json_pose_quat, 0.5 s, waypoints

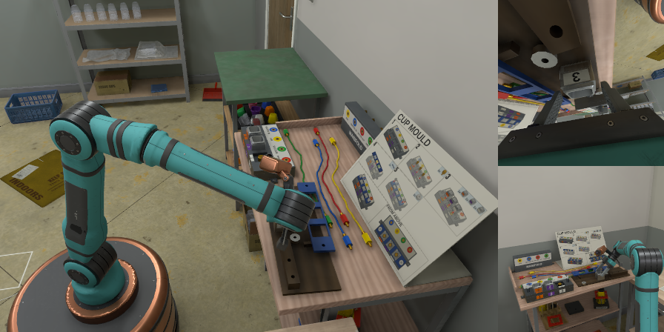R 729 24 917, -8 66 -74, -99 -12 0, 72. Camera 706 -725 1671, -8 79 -61, 99 10 0
{"arm": {"position": [0.729, 0.024, 0.917], "rotation": [0.237, -0.698, 0.620, 0.269], "gripper": 0.072}}

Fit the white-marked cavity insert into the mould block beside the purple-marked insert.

{"arm": {"position": [0.729, 0.024, 0.905], "gripper": 0.032}}
